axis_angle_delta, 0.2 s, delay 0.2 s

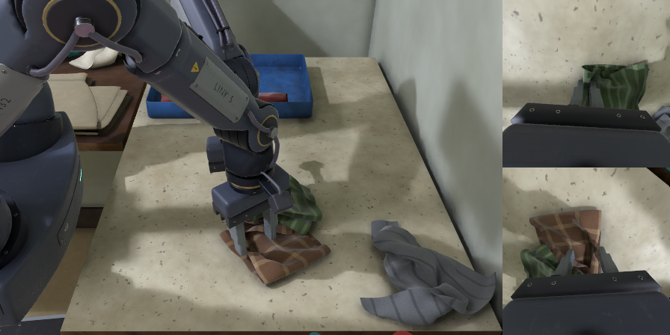R 473 -115 33, 7 3 -100, -89 -45 -8, 46. L 473 11 16, 10 -9 -99, 99 -6 10, 11. Base. Camera 398 -712 611, 9 80 -59, 99 -11 0

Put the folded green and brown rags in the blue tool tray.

right position: 0.5 0.2 -0.5; rotation: -0.50 0.87 -0.02 1.5
left position: 0.0 0.0 -0.3; rotation: 0.05 0.99 0.09 0.2; gripper: 0.7
